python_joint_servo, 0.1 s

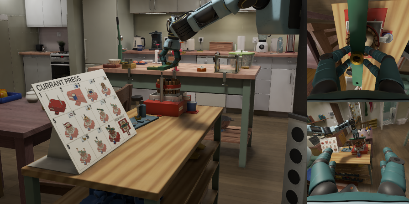R joints -34 19 61 140 -56 88 -130, 306 -288 455, 51 84 -20, 81 -54 -22, 112, tips 19 -66 131, 19 66 131, -19 66 131, -19 -66 131. L joints 55 32 -47 73 46 -95 69, 605 266 248, 12 11 -99, -71 -68 -17, 25, tips 18 20 130, 19 -21 131, -19 -21 131, -19 20 130. Torso joints 866. Base. Camera -928 1065 424, 89 -41 -21, -42 -91 0
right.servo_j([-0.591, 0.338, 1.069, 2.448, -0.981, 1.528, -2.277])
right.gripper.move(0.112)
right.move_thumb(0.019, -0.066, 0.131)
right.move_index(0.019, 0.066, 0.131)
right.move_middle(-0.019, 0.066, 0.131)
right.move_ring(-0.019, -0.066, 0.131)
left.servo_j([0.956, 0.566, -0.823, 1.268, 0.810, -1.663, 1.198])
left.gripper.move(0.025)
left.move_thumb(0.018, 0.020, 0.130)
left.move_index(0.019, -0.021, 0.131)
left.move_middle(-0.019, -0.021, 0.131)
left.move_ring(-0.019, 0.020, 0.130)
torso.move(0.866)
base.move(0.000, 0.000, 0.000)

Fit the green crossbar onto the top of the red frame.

right.servo_j([-0.591, 0.337, 1.071, 2.448, -0.980, 1.529, -2.277])
left.servo_j([0.958, 0.563, -0.818, 1.257, 0.816, -1.666, 1.199])
left.gripper.move(0.010)
left.move_thumb(0.018, -0.009, 0.116)
left.move_index(0.019, 0.022, 0.102)
left.move_middle(-0.019, 0.024, 0.101)
left.move_ring(-0.019, -0.022, 0.103)
